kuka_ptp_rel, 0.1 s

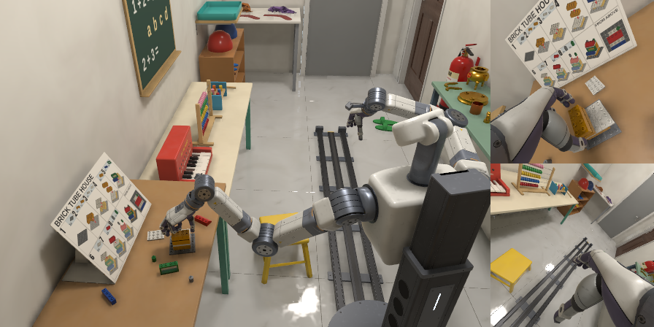R joints 101 22 -74 98 -114 99 -109, 564 -26 234, 0 0 -100, 100 0 0, 96, tips 15 -12 123, 21 106 124, 4 106 125, -13 107 122, -28 104 102. L joints 27 39 63 98 -18 -106 4, 255 761 88, 1 0 -100, -6 -100 0, 73, tips 15 -3 124, 24 -91 126, 6 -91 125, -10 -41 62, -22 -40 57. Torso joints 499. Base. Camera -811 693 1076, 82 -14 -56, -18 -98 -2

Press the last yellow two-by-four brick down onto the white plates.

L: PTP_REL {A1 0.43, A2 0.60, A3 -0.43, A4 -0.08, A5 -0.03, A6 -0.62, A7 -0.05}
L: GRIP(72.8)
